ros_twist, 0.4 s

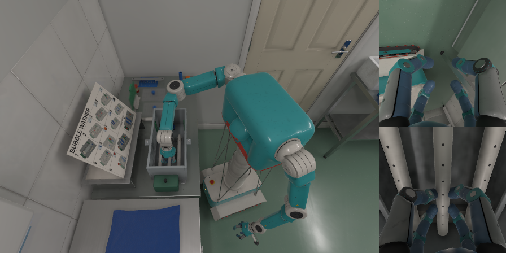R 489 -57 864, 1 5 -100, -45 89 4, 23, tips 0 -17 121, 18 0 122, 0 18 122, -18 0 122. L 176 371 413, 46 -15 -88, 57 80 16, 40, tips 0 27 123, 26 0 123, 0 -26 123, -26 0 123. Base. Camera 534 473 1883, -18 -56 -81, -95 32 -1

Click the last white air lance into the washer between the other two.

right_twist: {linear: {x: 0.002, y: 0.002, z: -0.032}, angular: {x: -0.09, y: 0.02, z: 0.00}}
right_gripper: {position: 0.008}
right_thumb: {thumb_x: 0.000, thumb_y: 0.000, thumb_z: 0.000}
right_index: {index_x: 0.000, index_y: 0.000, index_z: 0.000}
right_middle: {middle_x: 0.000, middle_y: 0.000, middle_z: 0.000}
right_ring: {ring_x: 0.000, ring_y: 0.000, ring_z: 0.000}
left_twist: {linear: {x: 0.000, y: 0.000, z: 0.000}, angular: {x: 0.00, y: 0.00, z: 0.00}}
left_gripper: {position: 0.039}
left_thumb: {thumb_x: 0.000, thumb_y: 0.000, thumb_z: 0.000}
left_index: {index_x: 0.000, index_y: 0.000, index_z: 0.000}
left_middle: {middle_x: 0.000, middle_y: 0.000, middle_z: 0.000}
left_ring: {ring_x: 0.000, ring_y: 0.000, ring_z: 0.000}
cmd_vel: {linear: {x: 0.000, y: 0.000}, angular: {z: 0.000}}
